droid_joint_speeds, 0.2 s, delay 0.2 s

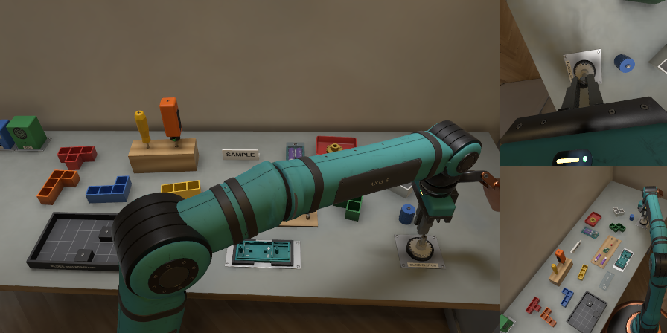R joints -16 11 89 0 80 25, 745 190 99, -1 0 -100, 17 99 0, 16. Base. Camera 308 -332 846, 9 73 -68, 98 -17 -5

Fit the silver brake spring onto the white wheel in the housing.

[0.00, 0.00, 0.03, 0.00, -0.04, 0.00, 0.91, 0.000, 0.000, 0.00]
